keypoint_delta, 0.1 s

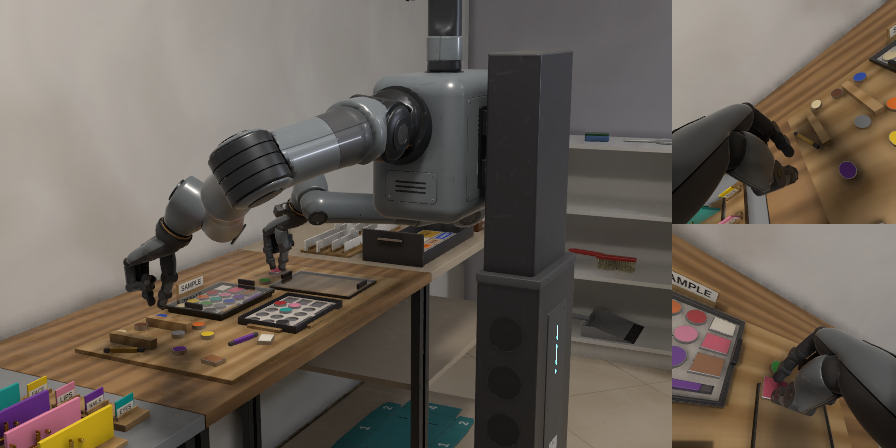R -142 539 2051, -1 100 1, -65 -1 76, 0, tips 16 35 124, 25 59 126, 6 45 63, -14 42 57. L -337 481 1582, -1 100 0, 91 1 -43, 3, tips 17 -32 124, 25 -60 125, 6 -44 75, -13 -40 67. Base. Camera 611, 0 21 98, 100 1 0

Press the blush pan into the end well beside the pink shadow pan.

R522500454499501503504501496t502513496i499486495m500500500r500499500 L500500500495500502504500498t500500500i500501500m500500500r500500500 B500500500
